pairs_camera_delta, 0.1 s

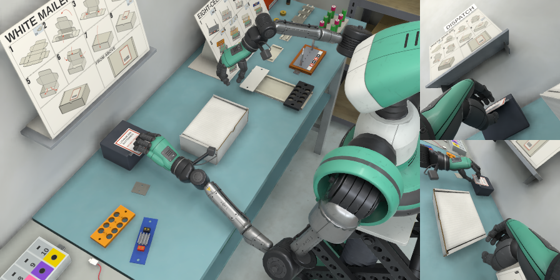R 77 -198 1596, 4 63 77, -99 13 -5, 22, tips 15 29 124, 21 65 125, 4 66 126, -12 66 121, -27 68 109. L -198 14 1494, -67 -6 74, 45 76 47, 23, tips 15 -27 125, 21 -65 126, 4 -66 125, -13 -66 122, -28 -68 109. Base. Camera 2062, -1 -66 -75

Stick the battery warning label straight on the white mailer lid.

R: position x=+0 y=+0 z=+0 grip=+1 thumb thumb_x=+0 thumb_y=+0 thumb_z=+0 index index_x=+0 index_y=+0 index_z=+0 middle middle_x=+0 middle_y=+0 middle_z=-1 ring ring_x=+0 ring_y=+0 ring_z=+0 little little_x=+0 little_y=+0 little_z=+0 | L: position x=-1 y=-1 z=+0 grip=-9 thumb thumb_x=+0 thumb_y=-5 thumb_z=+0 index index_x=+0 index_y=+7 index_z=+0 middle middle_x=+0 middle_y=+5 middle_z=+0 ring ring_x=+0 ring_y=+6 ring_z=+0 little little_x=+0 little_y=+5 little_z=+0 | base forward=+0 left=+0 turn_left=+0.0
